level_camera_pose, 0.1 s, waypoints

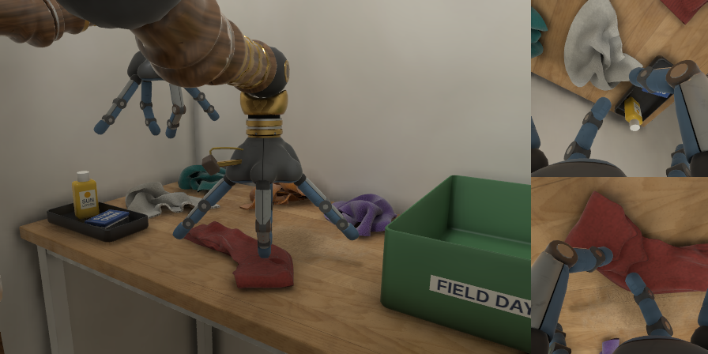R -1 293 703, 1 100 -8, 4 8 100, 32, tips 0 -25 179, 146 0 158, 0 26 179, -146 0 158. L -231 140 993, 0 100 0, 69 1 -72, 41, tips 0 30 179, 146 0 158, 0 -30 179, -144 0 160. Base. Camera 339, 0 25 97, 100 0 0
R500573426501600492504508600032t500500500i500500500m500500500r500500500 L442535498500600500569501428041t500500500i500500500m500500500r500500500 B500500500

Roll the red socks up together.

R500576426500600494504506600032i501500500 L442535498500600500568500427039m500499500r497500497
